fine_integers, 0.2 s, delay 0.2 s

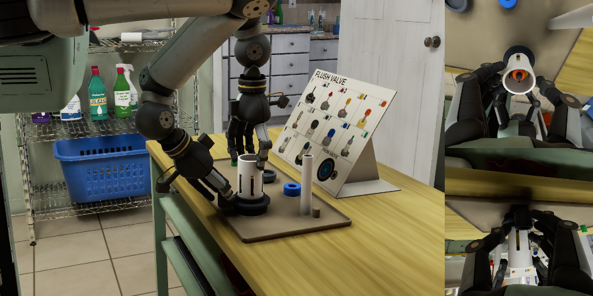R 405 14 63, 59 26 -77, -40 91 -1, 40, tips 0 -23 144, 23 28 147, 0 35 148, -23 23 146. L 472 40 129, 0 0 -100, 33 -94 0, 60, tips 0 38 145, 23 -32 146, 0 -40 147, -23 -32 146. Base. Camera 270 -998 469, 13 95 -29, 99 -13 -1
40457,1391,6294,-5083,23968,1786,3966,0,-2262,14381,2303,2761,14674,0,3474,14794,-2303,2314,14577,47216,4006,12877,30937,5309,-52,6036,0,3848,14462,2303,-3192,14615,0,-3957,14673,-2303,-3225,14617,0,0,0

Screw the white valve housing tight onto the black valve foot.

39914,-3438,12134,-8507,24934,486,5275,0,-3425,14485,2303,3390,14716,0,3635,14663,-2303,3335,14677,49507,9502,12869,30204,8680,-18,8273,0,5057,14471,2303,-4663,14616,0,-5017,14673,-2303,-4758,14620,-9,4,-2
